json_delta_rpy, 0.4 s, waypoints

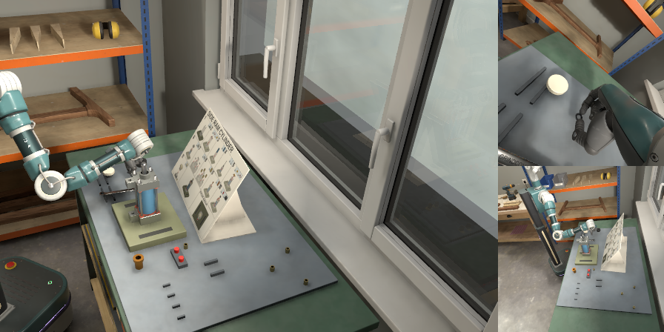R 320 -439 810, 0 2 -100, 63 78 1, 3, tips 18 34 106, 19 58 108, 6 44 66, -10 42 59, -21 40 53. Base. Camera -956 -1428 1920, 77 31 -56, 40 -91 6

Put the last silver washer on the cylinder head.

{"arm": {"position": {"x": -14.7, "y": 10.6, "z": 33.7}, "grip": 0.00, "thumb": {"thumb_x": 0.0, "thumb_y": 2.0, "thumb_z": -1.1}, "index": {"index_x": 0.5, "index_y": -3.0, "index_z": -1.3}, "middle": {"middle_x": 0.0, "middle_y": -0.6, "middle_z": 1.0}, "ring": {"ring_x": -0.1, "ring_y": 0.1, "ring_z": 0.0}, "little": {"little_x": 0.7, "little_y": -0.5, "little_z": 0.0}}, "base": {"forward": -0.1, "left": -0.1, "turn_left": 0.0}}
